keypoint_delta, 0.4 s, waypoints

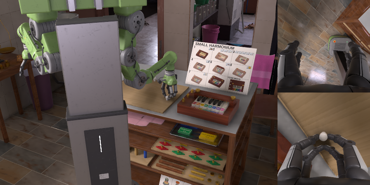R 162 905 1725, 0 100 0, -54 0 84, 16, tips 18 -17 146, 18 16 146, -18 5 146, -18 -5 146. L -650 704 1703, 0 100 0, 99 0 16, 126, tips 18 74 147, 18 -74 147, -18 -74 147, -18 74 147. Base. Camera 1715, -2 45 89, 100 4 0

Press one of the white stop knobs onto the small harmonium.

R502473497491500514507500488t500510496i500485494m500483492r500517491 L500500500500500500500500500 B500500500
